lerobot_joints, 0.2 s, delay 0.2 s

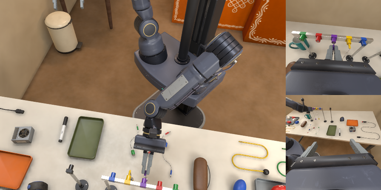R joints 24 -2 -29 84 45 97 76, 358 -412 402, 55 67 -50, 77 -64 -1, 110. L joints -2 26 -1 108 68 -45 119, 590 337 217, 70 50 -50, 58 -81 0, 6. Torso joints 493. Camera 783 521 1090, -39 -41 -83, -72 69 0
{"right_j1.pos": 24.0, "right_j2.pos": -2.0, "right_j3.pos": -29.3, "right_j4.pos": 84.4, "right_j5.pos": 44.9, "right_j6.pos": 97.1, "right_j7.pos": 75.9, "right_grip.pos": 100, "left_j1.pos": -2.2, "left_j2.pos": 25.7, "left_j3.pos": -1.5, "left_j4.pos": 108.1, "left_j5.pos": 68.2, "left_j6.pos": -44.5, "left_j7.pos": 119.1, "left_grip.pos": 5, "t1.pos": 492.9}

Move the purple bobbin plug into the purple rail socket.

{"right_j1.pos": 24.0, "right_j2.pos": -2.0, "right_j3.pos": -29.3, "right_j4.pos": 84.4, "right_j5.pos": 44.9, "right_j6.pos": 97.1, "right_j7.pos": 75.9, "right_grip.pos": 100, "left_j1.pos": -2.0, "left_j2.pos": 25.2, "left_j3.pos": -1.3, "left_j4.pos": 105.2, "left_j5.pos": 76.4, "left_j6.pos": -42.1, "left_j7.pos": 110.7, "left_grip.pos": 0, "t1.pos": 492.9}
